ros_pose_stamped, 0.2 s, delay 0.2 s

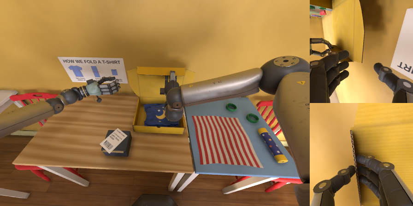R 677 -66 278, 100 -1 7, 7 1 -100, 2, tips 0 -20 144, 23 -1 146, 0 0 145, -23 0 145. L 683 251 231, 56 -83 1, 83 56 0, 50, tips 0 34 145, 23 -33 146, 0 -33 147, -23 -33 146. Base. Head 2 46. Camera 135 5 633, 69 2 -72, 3 -100 0
right_pose: {position: {x: 0.6771, y: -0.0658, z: 0.2782}, orientation: {x: -0.477, y: 0.486, z: -0.519, w: 0.517}}
right_gripper: {position: 0.0017}
right_thumb: {thumb_x: 0.0000, thumb_y: -0.0197, thumb_z: 0.1439}
right_index: {index_x: 0.0230, index_y: -0.0006, index_z: 0.1459}
right_middle: {middle_x: 0.0000, middle_y: -0.0003, middle_z: 0.1454}
right_ring: {ring_x: -0.0230, ring_y: -0.0003, ring_z: 0.1450}
left_pose: {position: {x: 0.6835, y: 0.2506, z: 0.2313}, orientation: {x: 0.331, y: 0.623, z: -0.335, w: 0.625}}
left_gripper: {position: 0.0495}
left_thumb: {thumb_x: 0.0000, thumb_y: 0.0343, thumb_z: 0.1446}
left_index: {index_x: 0.0230, index_y: -0.0328, index_z: 0.1464}
left_middle: {middle_x: 0.0000, middle_y: -0.0329, middle_z: 0.1467}
left_ring: {ring_x: -0.0230, ring_y: -0.0325, ring_z: 0.1465}
base: {forward: 0.0000, left: 0.0000, turn_left: 0.000}
head: {pan: 0.030, tilt: 0.801}

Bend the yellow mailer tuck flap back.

right_pose: {position: {x: 0.6737, y: -0.0662, z: 0.2957}, orientation: {x: -0.503, y: 0.514, z: -0.492, w: 0.490}}
right_gripper: {position: 0.0123}
right_thumb: {thumb_x: 0.0000, thumb_y: -0.0257, thumb_z: 0.1440}
right_index: {index_x: 0.0230, index_y: 0.0080, index_z: 0.1460}
right_middle: {middle_x: 0.0000, middle_y: 0.0084, middle_z: 0.1455}
right_ring: {ring_x: -0.0230, ring_y: 0.0084, ring_z: 0.1451}
left_pose: {position: {x: 0.6835, y: 0.2503, z: 0.2312}, orientation: {x: 0.331, y: 0.623, z: -0.335, w: 0.625}}
left_gripper: {position: 0.0497}
left_thumb: {thumb_x: 0.0000, thumb_y: 0.0351, thumb_z: 0.1447}
left_index: {index_x: 0.0230, index_y: -0.0331, index_z: 0.1469}
left_middle: {middle_x: 0.0000, middle_y: -0.0330, middle_z: 0.1463}
left_ring: {ring_x: -0.0230, ring_y: -0.0324, ring_z: 0.1466}
head: {pan: 0.029, tilt: 0.802}
